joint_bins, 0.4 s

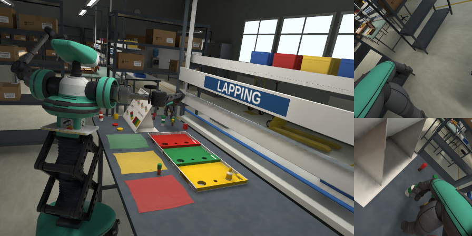R joints 76 90 -73 74 123 -67 -61, 452 -552 969, 0 1 -100, 79 62 1, 54, tips 15 13 125, 24 81 126, 7 82 125, -10 40 66, -21 39 60. L joints 108 60 -45 98 80 -114 31, 438 319 1311, 0 0 -100, -100 0 0, 96, tips 15 12 123, 21 -106 124, 4 -106 125, -13 -107 122, -28 -104 102. Torso joints 262. Base. Camera -1401 -720 1491, 96 5 -27, 9 -99 11

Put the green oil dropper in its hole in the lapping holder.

134 87 136 101 109 119 135 142 128 128 128 128 128 128 128 128 128 128 128 128 128 128 128 128 128 128 128 128 128 128 255 128 128 128 128 128 128 128 128 128 128 128 128 128 128 128 128 128 128 128
